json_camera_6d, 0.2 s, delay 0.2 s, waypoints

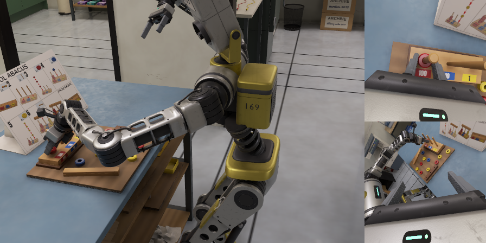R -125 -362 1765, -41 86 -32, -58 3 82, 110. L -469 96 1556, -49 65 58, 36 -46 81, 34. Base. Camera 885, -3 -88 -48
{"right": {"position": [-0.125, -0.362, 1.765], "rotation": [-0.707, -0.517, -0.483, -0.577, 0.027, 0.816], "gripper": 0.110}, "left": {"position": [-0.469, 0.096, 1.556], "rotation": [-0.796, -0.606, 0.008, 0.357, -0.457, 0.815], "gripper": 0.034}, "base": [0.000, 0.000, 0.000]}

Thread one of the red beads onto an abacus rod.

{"right": {"position": [-0.124, -0.362, 1.764], "rotation": [-0.705, -0.515, -0.488, -0.584, 0.030, 0.811], "gripper": 0.110}, "left": {"position": [-0.469, 0.101, 1.559], "rotation": [-0.793, -0.609, 0.012, 0.362, -0.455, 0.814], "gripper": 0.024}, "base": [0.000, 0.000, 0.001]}
